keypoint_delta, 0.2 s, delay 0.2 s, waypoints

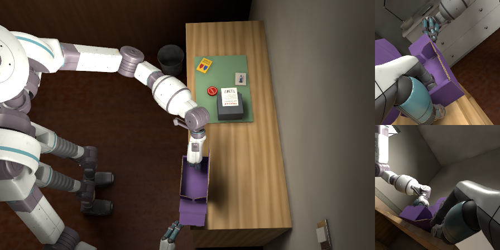R -93 1586 239, 42 33 85, 2 -94 35, 0, tips 21 50 153, 30 65 155, 6 63 154. L -11 1571 532, 8 100 -1, 7 1 100, 4, tips 21 -40 153, 30 -64 153, 6 -64 154. Base. Camera 2393, -3 91 42, 100 3 0

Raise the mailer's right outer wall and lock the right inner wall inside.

R522445521499527486499529490t500503499i500497499m500500500 L501516502498500498499501507t503475492i499511496m500506497 B501500500
